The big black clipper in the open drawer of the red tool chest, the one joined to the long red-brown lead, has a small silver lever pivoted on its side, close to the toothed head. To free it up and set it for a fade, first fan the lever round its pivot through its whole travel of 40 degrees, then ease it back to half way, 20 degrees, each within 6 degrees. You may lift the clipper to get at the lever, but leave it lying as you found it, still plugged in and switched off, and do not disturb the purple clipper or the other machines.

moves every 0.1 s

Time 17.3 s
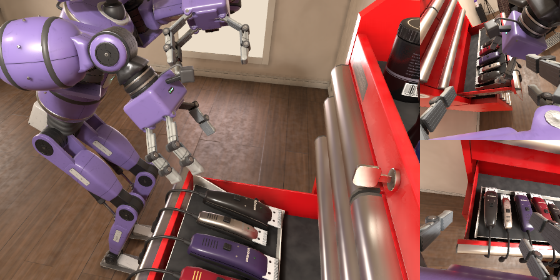C538 R495607381560578481469500405128e375570404 L499575411504562422402518509128e512574534

hold
hold
L500500500
hold
hold
hold
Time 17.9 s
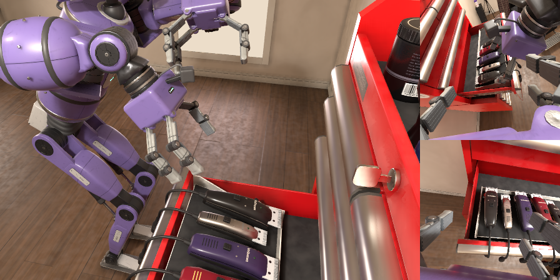C538 R495607381560578481469500405128e375570403 L499575411504562422402518509128e512574534

hold
hold
hold
hold
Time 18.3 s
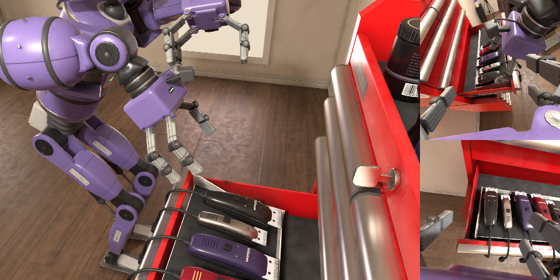C538 R495607381560578481469500405128e375570403 L499575411504562422402518509128e512574534

done
